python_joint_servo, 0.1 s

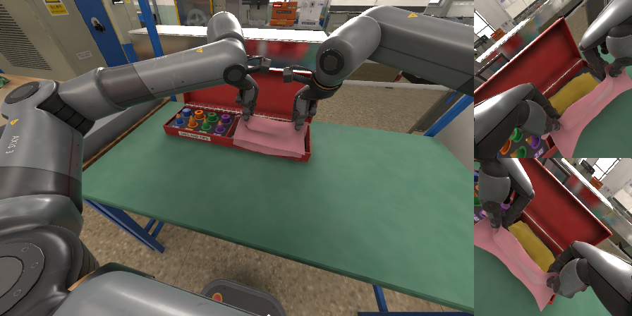R joints 98 61 -74 93 -94 78 -131, 567 -58 145, -13 -2 -99, 98 11 -13, 0, tips 16 42 122, 24 53 124, 6 52 123, -14 43 57. L joints 82 66 -58 114 80 -81 58, 577 98 150, -14 -3 -99, -97 19 14, 0, tips 16 -40 124, 24 -51 125, 6 -50 124, -14 -43 56. Torso joints 462. Base. Head 14 46. Camera 128 20 418, 68 17 -72, 25 -97 0
right.servo_j([1.714, 1.058, -1.287, 1.618, -1.638, 1.366, -2.293])
right.gripper.move(0.000)
right.move_thumb(0.016, 0.042, 0.122)
right.move_index(0.024, 0.053, 0.124)
right.move_middle(0.006, 0.052, 0.123)
right.move_ring(-0.014, 0.043, 0.057)
left.servo_j([1.429, 1.146, -1.017, 1.992, 1.396, -1.419, 1.008])
left.gripper.move(0.000)
left.move_thumb(0.016, -0.040, 0.124)
left.move_index(0.024, -0.051, 0.125)
left.move_middle(0.006, -0.050, 0.124)
left.move_ring(-0.014, -0.043, 0.056)
torso.move(0.462)
base.move(0.000, 0.000, 0.000)
head.move(0.249, 0.798)

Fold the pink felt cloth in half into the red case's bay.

right.servo_j([1.700, 1.018, -1.298, 1.549, -1.640, 1.358, -2.331])
right.move_thumb(0.022, 0.075, 0.103)
right.move_index(0.022, 0.034, 0.115)
right.move_middle(0.006, 0.037, 0.114)
right.move_ring(-0.013, 0.043, 0.057)
left.servo_j([1.428, 1.103, -1.037, 1.921, 1.387, -1.414, 0.974])
left.move_thumb(0.023, -0.082, 0.101)
left.move_index(0.022, -0.028, 0.114)
left.move_middle(0.006, -0.033, 0.113)
left.move_ring(-0.013, -0.043, 0.056)
